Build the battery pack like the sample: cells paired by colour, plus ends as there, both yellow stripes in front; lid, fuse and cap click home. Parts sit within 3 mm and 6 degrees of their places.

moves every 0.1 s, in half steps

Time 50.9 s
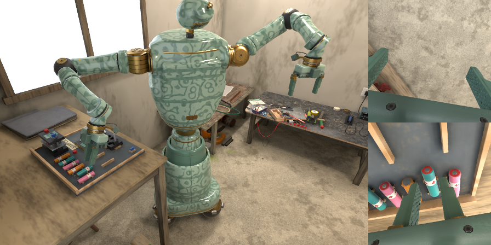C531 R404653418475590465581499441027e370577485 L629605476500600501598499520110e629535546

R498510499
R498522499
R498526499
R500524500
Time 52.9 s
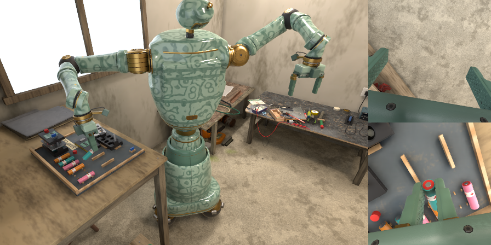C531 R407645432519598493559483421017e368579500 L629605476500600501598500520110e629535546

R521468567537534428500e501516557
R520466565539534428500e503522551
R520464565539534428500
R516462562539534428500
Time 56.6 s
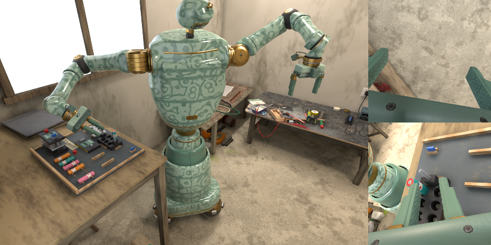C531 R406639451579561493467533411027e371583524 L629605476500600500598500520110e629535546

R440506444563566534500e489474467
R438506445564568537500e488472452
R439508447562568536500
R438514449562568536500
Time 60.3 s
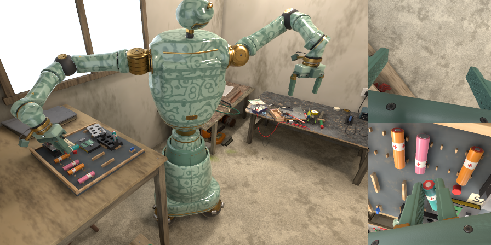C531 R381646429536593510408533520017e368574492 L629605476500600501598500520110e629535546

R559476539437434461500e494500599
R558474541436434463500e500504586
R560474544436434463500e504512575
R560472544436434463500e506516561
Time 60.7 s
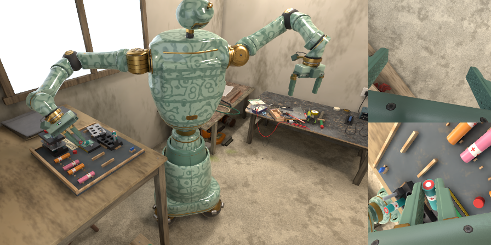C531 R393641437559580492426550456017e368576511 L629605476500600501598500520110e629535546

R557472545436434463500e508522549
R558472550435432465500e508526536
R557470551437434466500
R553472550438434464500
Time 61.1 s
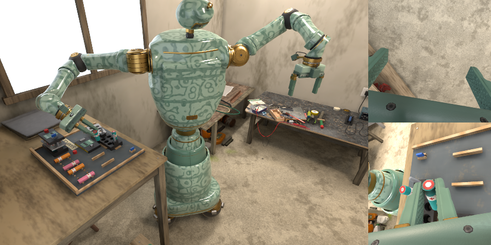C531 R404636446579561492465534413017e369580520 L629605476500600501598500520110e629534546

R546486546445442468500
R537502537455454476500
R520522523475472486500e498512487
R507538511491488495500e497514482
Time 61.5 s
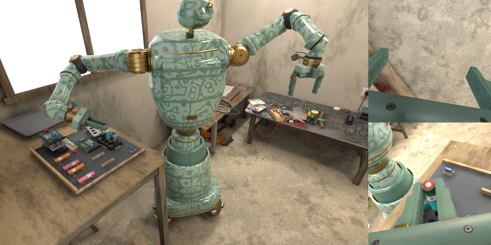C531 R413634455590543506505502400017e369583518 L629605476500600501598500520110e629535546

R501536503
R500522500500500500500
R500510500
hold
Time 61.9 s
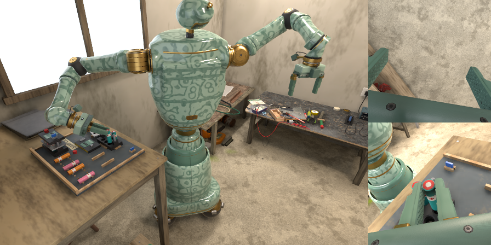C531 R414641456590542507508500400017e369584516 L629605476500600501598500520110e629534546

hold
hold
R498502499502502501500
R498508499501504503500
R498516499
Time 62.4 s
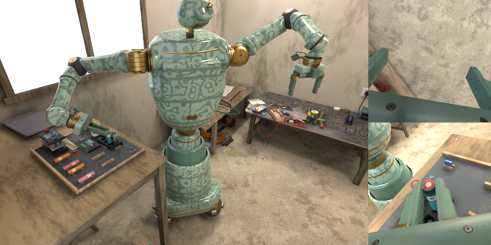C531 R414642455590543506507501400017e369584516 L629605476500600501598500520110e629534546

R500520500
R500518500
R500514500
hold
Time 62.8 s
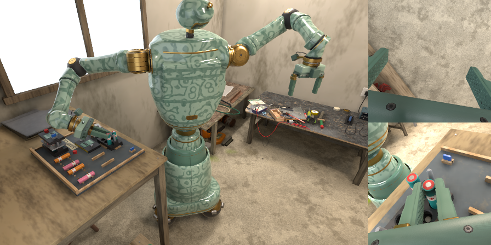C531 R414645455590543506506501400017e369584514 L629605476500600501598500520110e629534546

hold
hold
R499500502500500500510
R499500502500500500504
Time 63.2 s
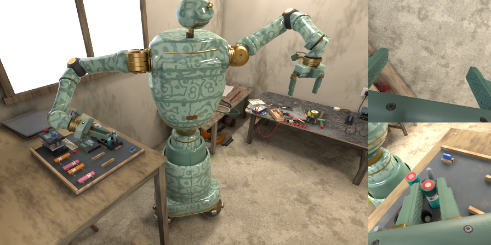C531 R413646455590543506506501400027e369584514 L629605476500600501598500520110e629534546

R498494499
R496484499
R492470500
R488456498
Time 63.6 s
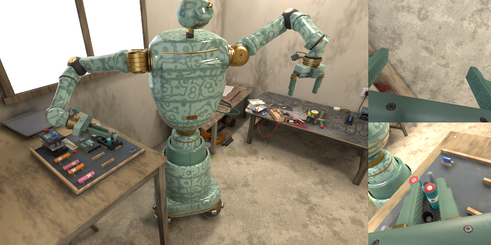C531 R412641455590543506506501400021e369584515 L629605476500600501598500520110e629534546

R487458488509510505500
R489470469524524512500e501498509
R489490448538540520506
R490508432550552526500
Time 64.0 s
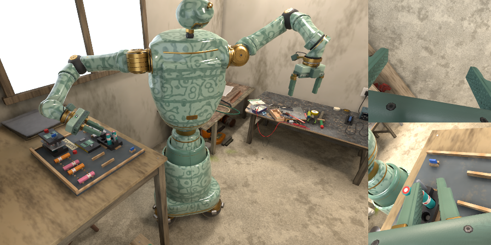C531 R410637447585553497483521404027e369582517 L629605476500600501598499520110e629535546

R488516425557560531500
R487520422561564534500
R486520424559564533500e494486446
R485520426559564533500e498490434
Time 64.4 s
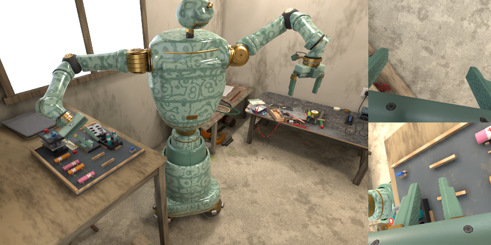C531 R407640433569572490442546433027e368578507 L629605476500600501598499520110e629534546

R485518426561566534500
R485518428560566536500
R485516428560566536500
R486516431561564534500
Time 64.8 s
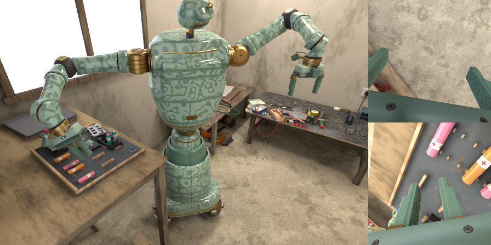C531 R404644415543590502410543499027e369576487 L629605476500600501598499520110e629535546

R487516433561564534500
R487514435562564536500
R489516440557560532500e569502373
R492522451548550528500
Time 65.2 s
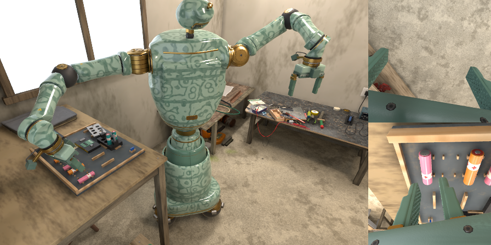C531 R402648402528592526415511552027e381577460 L629605475500600501598499520110e629535546

R494524467531534520500
R497528484515516511500
R497522497505504504500
hold
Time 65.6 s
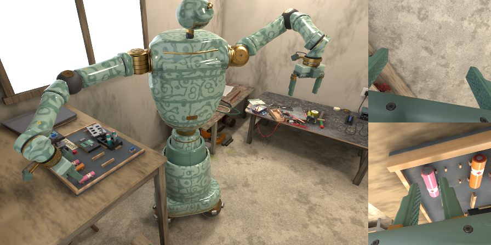C531 R401653398525591534421499562027e390580448 L629605476500600501598499520110e629535546

hold
hold
R501510503498500499500
R501520503497500497500
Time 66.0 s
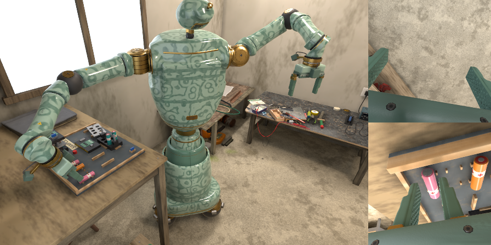C531 R402655399526591533421500562027e390580449 L629605476500600501598500520110e629535546

R501526504
R501524503
R502520501
R500512500
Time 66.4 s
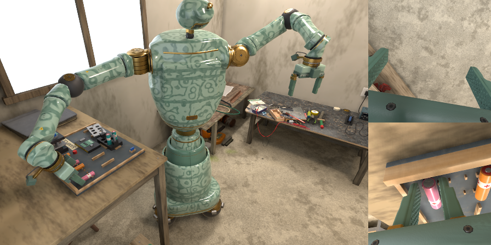C531 R402660399526591533421501562027e390583448 L629605475500600501598500520110e629535546

R499506502
R500502500500500500473
R500500500
hold
hold
